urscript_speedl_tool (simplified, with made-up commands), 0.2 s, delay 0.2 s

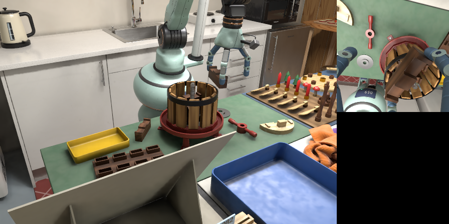R 185 332 900, -5 100 0, -98 -5 -19, 123, tips 0 -74 146, 60 32 148, -60 32 147. Base. Camera 576, 0 47 88, 100 1 0

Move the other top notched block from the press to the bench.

speedl(in_tool([0.095, -0.115, 0.211, -0.01, -0.02, 0.67]), a=5)
rq_move(60)
set_thumb([0.000, 0.000, 0.000])
set_index([0.000, 0.000, 0.000])
set_middle([0.000, 0.000, 0.000])
set_base([0.000, 0.000, 0.00])
